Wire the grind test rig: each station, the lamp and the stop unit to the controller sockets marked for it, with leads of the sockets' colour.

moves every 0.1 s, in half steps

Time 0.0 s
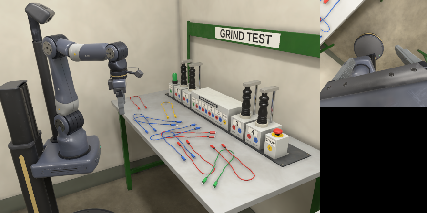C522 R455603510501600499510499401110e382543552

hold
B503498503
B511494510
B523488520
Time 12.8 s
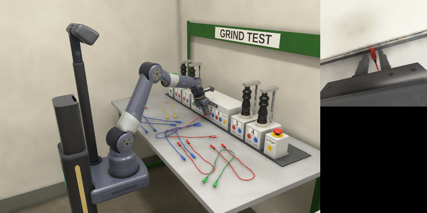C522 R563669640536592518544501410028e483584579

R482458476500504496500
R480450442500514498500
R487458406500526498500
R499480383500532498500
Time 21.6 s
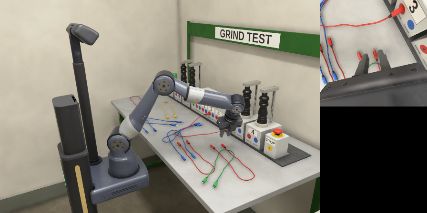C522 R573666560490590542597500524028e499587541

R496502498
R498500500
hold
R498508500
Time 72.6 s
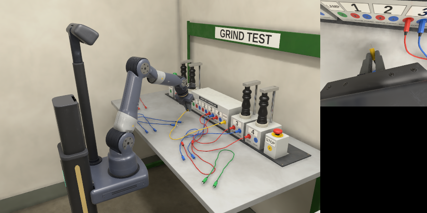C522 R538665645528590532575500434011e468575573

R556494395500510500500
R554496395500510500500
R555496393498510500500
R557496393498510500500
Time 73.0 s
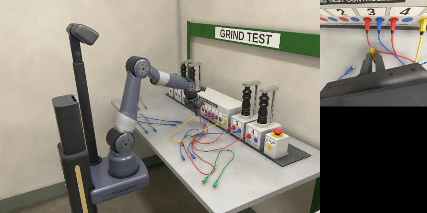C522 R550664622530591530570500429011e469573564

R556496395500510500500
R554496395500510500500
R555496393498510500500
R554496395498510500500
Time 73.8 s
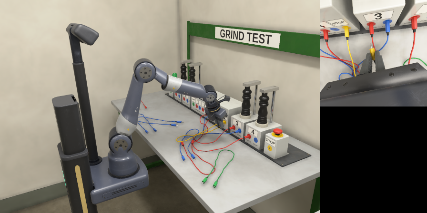C522 R572663579534590526560501420011e477574551

R554496395498510500500
R554496395498510500500
R556496395500510500500
R556496397500510500500
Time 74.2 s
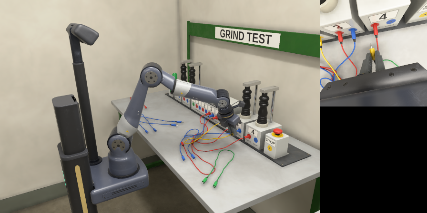C522 R584662556535591523554501416011e486578544

R557496393498510500500
R557496393498510498500
R556498397500510498500
R562516416500510500500
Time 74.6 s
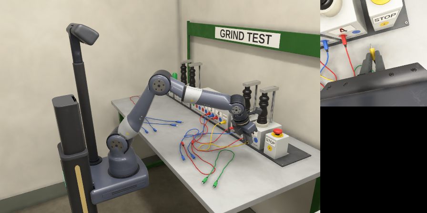C522 R599662531537591520546501411011e496585535

R566534440500508500500
R553540473498506498500
R534534497
R515516508
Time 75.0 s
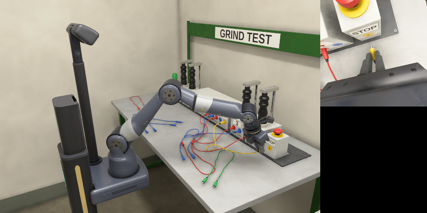C522 R608669525538591518543500410011e506594532

R504504502500500500500
hold
hold
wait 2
R496498504
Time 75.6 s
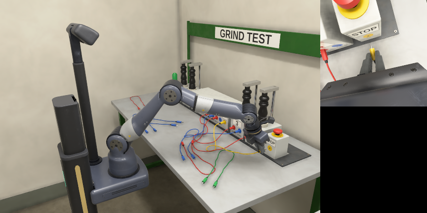C522 R609670526538591518543500410011e507595532

hold
hold
hold
R510498505
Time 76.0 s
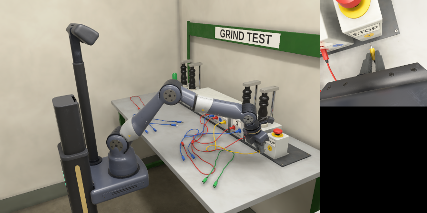C522 R609670526538591518543500410011e507595532

R519498508
R521500510
R517498510
R515498510
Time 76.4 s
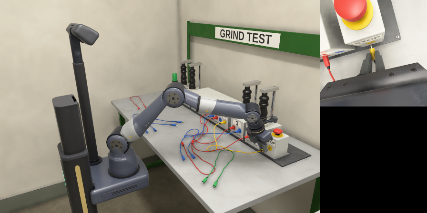C522 R613670528538591518543500410011e510598532

R515498508
R515498510
R515498512
R517498512
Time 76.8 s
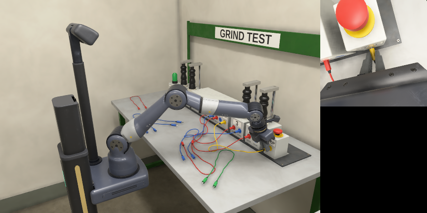C522 R616670529537591518543500410011e512601533

R519498512
R515498510
R513498509
R506498505
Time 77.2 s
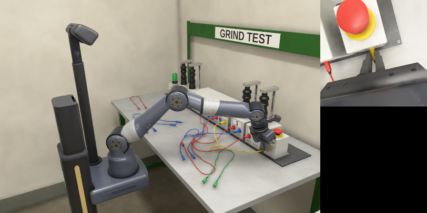C522 R617670529536591518543500410011e514603533

R500498502
R498498502
hold
hold
R498498500500500500500
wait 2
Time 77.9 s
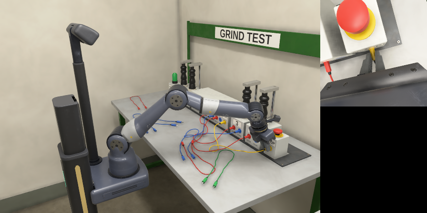C522 R617670529538591518543500410011e513602533

hold
R498498500500500500517
hold
hold
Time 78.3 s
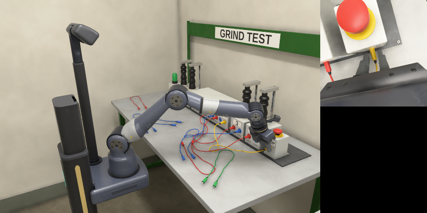C522 R617670529537591518543500410028e513602533

hold
hold
R490480497500498498500
R479458492
R454440479502500498500
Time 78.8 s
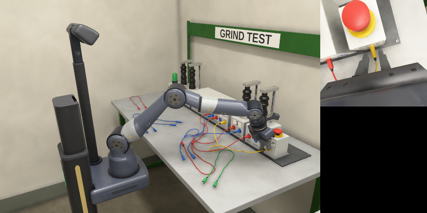C522 R615666529538591518544500410028e510599533

R431438469
R429450467
R444474474500498500500
R467490485
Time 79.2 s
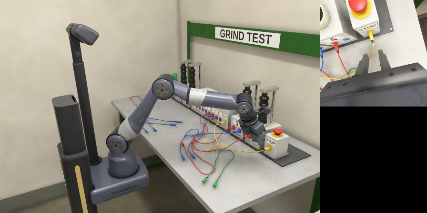C522 R601656522539590519544500410028e498587531

hold
hold
hold
hold
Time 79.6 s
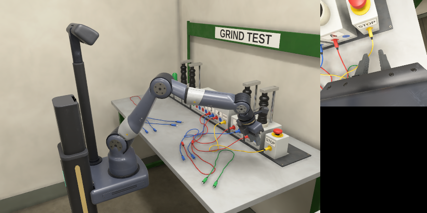C522 R600656522538590519544500410028e497587531

hold
R498498500 B500503500
B500514500
B500529500
B501542500
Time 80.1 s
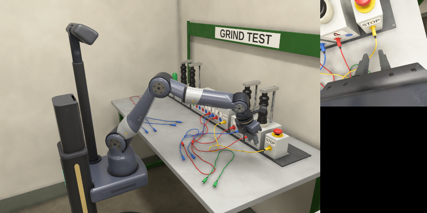C522 R599656524538590519544501410028e495587536

B501547500
B500542500
B500528500
hold
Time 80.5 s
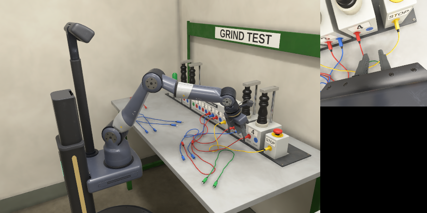C522 R590656542539590519544500410028e487587552

hold
hold
hold
hold
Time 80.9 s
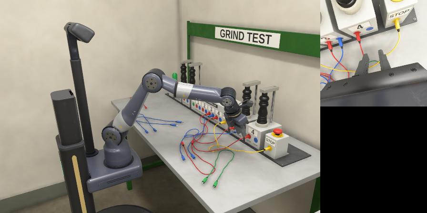C522 R590656543538590519544500410028e487587552

R484500519500504500500
R470502537500508500500
R452504562500512500500
R438508578500518500500
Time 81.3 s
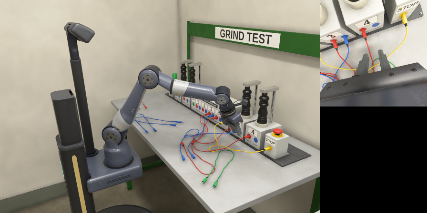C522 R584657550539590517539500408028e481582556

R431508588500522500500
R431508592498524500500
R431510590498522502500
R429510594500522502500
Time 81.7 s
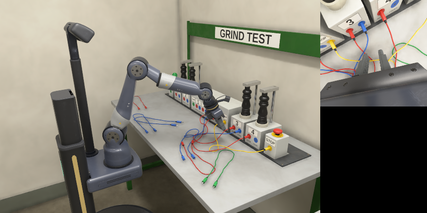C522 R572659568542590510525499403028e467574566

R431508590502522500500
R431508592500524500500
R429510592500524502500
R429510592500524502500
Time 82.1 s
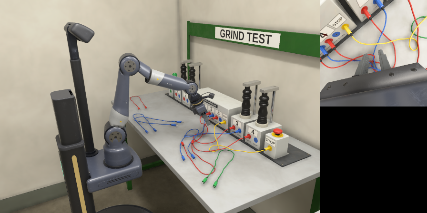C522 R557661588543590503508499400028e457570572

R431510590500524500500
R433510590502522500500
R431510592502522500500
R431508590500524500500
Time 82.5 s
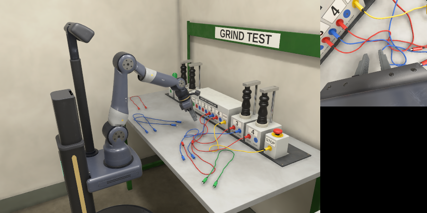C522 R540663610543590495489500401028e451570577

R431510592500524502500
R433512590502524502500
R435512586502522500500
R438514580500520500500
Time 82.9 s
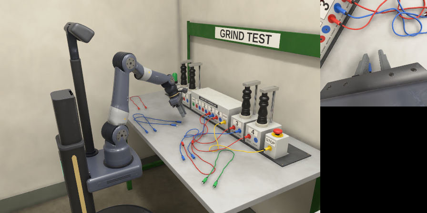C522 R525666630541590488472499404028e451571585

R454520558502514500500
R475524532502508500500
R489516513
R498506504
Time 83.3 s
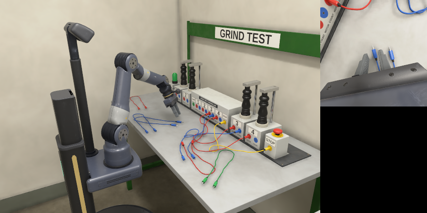C522 R519670639540590485465500406028e452573591

hold
hold
hold
R500498498500502500500
R500512498
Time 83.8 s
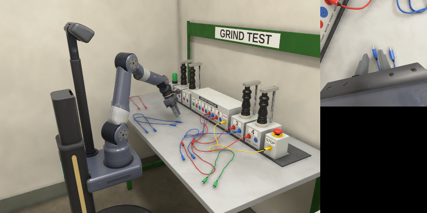C522 R519670640540590485465500406028e452573592

R500536498
R500548498
R500544498
R500530498
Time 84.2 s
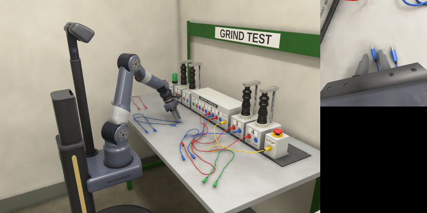C522 R519679640540590484464500407028e455575595

R498516498
R498508498
hold
hold
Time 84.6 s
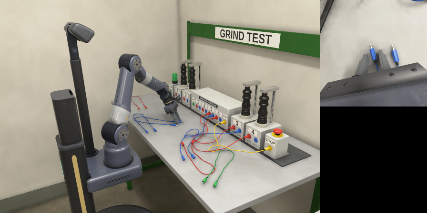C522 R519681639540590485464500407028e455575597

R500498498502500502472
hold
R500498498500500500500
hold
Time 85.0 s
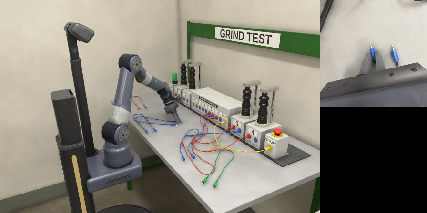C522 R519681639539591485464500407011e456575596

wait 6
R500500496
hold
hold
hold
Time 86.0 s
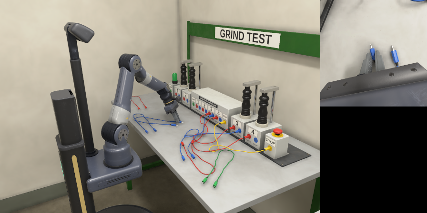C522 R519681639539591485465500407011e455575596

R500478498500496500500
R502452502500492500500
R502428522500480500500
R501420548500466500500
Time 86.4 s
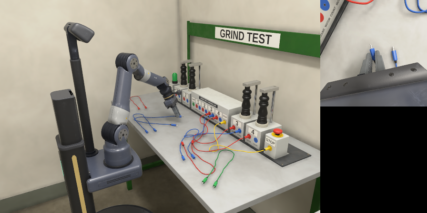C522 R519670643541591489475500403011e452573593

R500438582502458500500
R502468607502458500500
R504486621500456500500
R502490621500456500500
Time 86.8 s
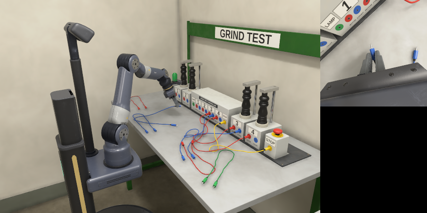C522 R520663666542591502507499400011e453575598

R502490621502456500500
R504494619502456500500
R518512606502460500500
R529530591502466500500
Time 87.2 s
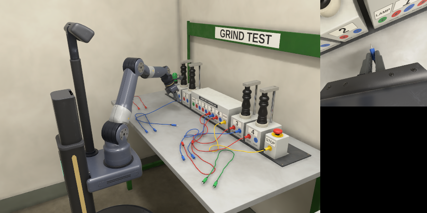C522 R522664691539591515537499407011e458583611

R533538557502480500500
R527534529502492500500
R515518508
hold
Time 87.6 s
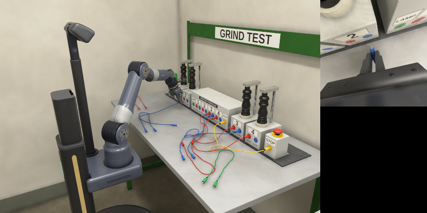C522 R527670697538591518543500410011e463590618

hold
R500498498500500500500
R500498498
hold
R500498498
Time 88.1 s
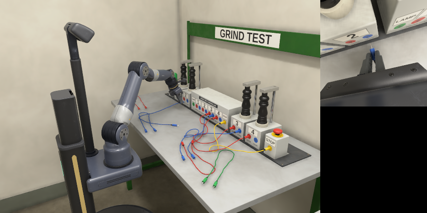C522 R527670697538591518543500410011e463590618

R508496505
R517496510500498500500
R517496508
R514498505500500500500
